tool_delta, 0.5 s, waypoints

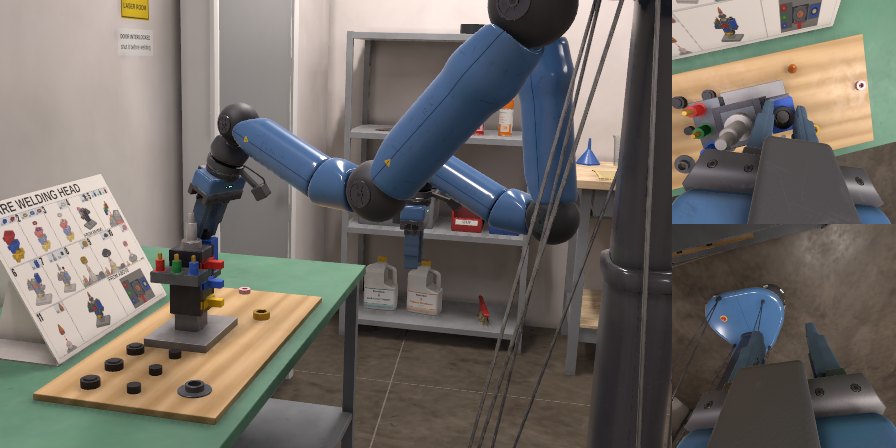R 175 425 1645, 0 100 0, 24 0 97, 53. L -243 329 1471, -33 91 24, 59 0 81, 27. Base. Camera 1395, 1 21 98, 100 -3 0

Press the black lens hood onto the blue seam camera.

R500500500 L499500502500499500515 B500500500
